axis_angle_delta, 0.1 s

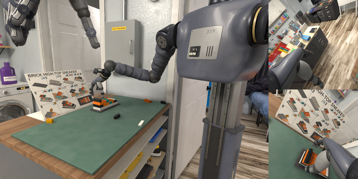R 318 -603 120, -1 0 -100, 42 -91 -1, 79, tips 15 1 124, 23 94 125, 6 97 125, -10 40 66, -21 39 59. L 607 53 398, 0 0 -100, -100 0 0, 96, tips 15 12 123, 21 -106 124, 4 -106 125, -13 -107 122, -28 -104 102. Base. Camera 651 352 371, -54 -82 -21, -84 54 2

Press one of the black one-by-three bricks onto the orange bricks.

right position: -0.6 1.8 0.3; rotation: 0.04 0.02 1.00 0.5; gripper: 5.9; thumb: 0.0 1.3 0.0; index: 0.0 -1.2 0.0; middle: 0.0 -1.2 0.0; ring: 0.0 0.0 0.0; little: 0.0 0.0 0.0
left position: 0.0 0.0 0.0
base: 0.0 0.0 0.0
